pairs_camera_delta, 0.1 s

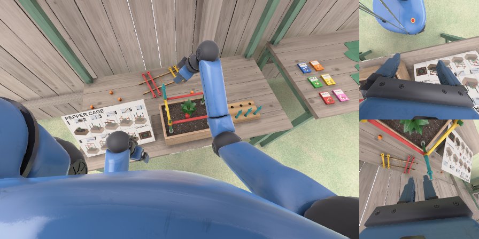R -4 -191 720, -43 14 89, -53 76 -38, 24. L -198 173 716, 0 44 90, -98 -17 9, 94. Base. Camera 1653, 0 -44 -90

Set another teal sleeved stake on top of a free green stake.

R: position x=+47 y=+11 z=+20 rotation rx=+1.0 ry=+2.9 rz=+8.1 grip=+3 | L: position x=+0 y=+0 z=+0 | base forward=+0 left=+0 turn_left=+0.0
